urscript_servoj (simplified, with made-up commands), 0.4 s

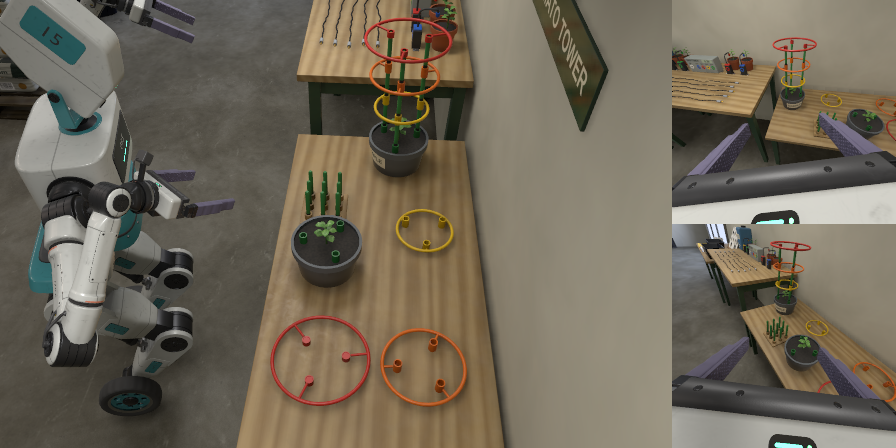R joints 15 76 37 138 -71 77 17, 368 -228 449, 65 56 -52, 63 -78 -5, 128. L joints 91 109 -27 130 -71 84 35, 335 395 529, 86 -4 -51, 1 -99 10, 128. Torso joints 220. Base. Camera 506 -1202 1333, 11 67 -73, 99 -17 -1
right: servoj([0.2621, 1.3303, 0.6509, 2.4135, -1.2398, 1.3401, 0.3024])
right: rq_move(0)
left: servoj([1.5941, 1.9022, -0.4664, 2.2657, -1.2459, 1.4607, 0.6073])
left: rq_move(0)
set_torso([0.220])
set_base([0.000, 0.000, 0.0000])

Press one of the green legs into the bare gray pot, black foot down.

right: servoj([0.2589, 1.3350, 0.6411, 2.4088, -1.2435, 1.3317, 0.2976])
left: servoj([1.5866, 1.8950, -0.4669, 2.2645, -1.2536, 1.4598, 0.6104])
set_base([0.010, 0.000, -0.0087])
